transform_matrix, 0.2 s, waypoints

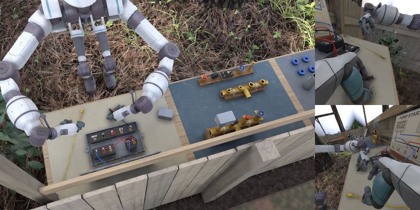R 796 -206 112, -62 28 -74, 41 91 0, 12, tips 24 36 134, 26 81 135, 9 55 92. L 735 22 1, -56 -36 -74, -54 84 0, 13, tips 24 -35 133, 26 -81 135, 8 -54 93. Base. Camera 1549 -33 1701, -41 18 -89, 29 96 6
right matrix: -0.672 0.411 -0.616 0.796 0.303 0.912 0.277 -0.206 0.675 0.000 -0.737 0.112; gripper: 0.012; thumb: 0.024 0.036 0.134; index: 0.026 0.081 0.135; middle: 0.009 0.055 0.092
left matrix: -0.626 -0.538 -0.565 0.735 -0.398 0.843 -0.362 0.022 0.671 -0.001 -0.742 0.001; gripper: 0.013; thumb: 0.024 -0.035 0.133; index: 0.026 -0.081 0.135; middle: 0.008 -0.054 0.093
base: 0.000 0.000 0.000

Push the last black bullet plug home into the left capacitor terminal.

right matrix: -0.672 0.411 -0.616 0.796 0.303 0.912 0.278 -0.206 0.676 0.000 -0.737 0.112; middle: 0.009 0.054 0.092
left matrix: -0.626 -0.538 -0.564 0.735 -0.398 0.843 -0.362 0.022 0.671 -0.002 -0.742 0.000; gripper: 0.011; thumb: 0.024 -0.037 0.133; index: 0.026 -0.080 0.135; middle: 0.008 -0.054 0.092
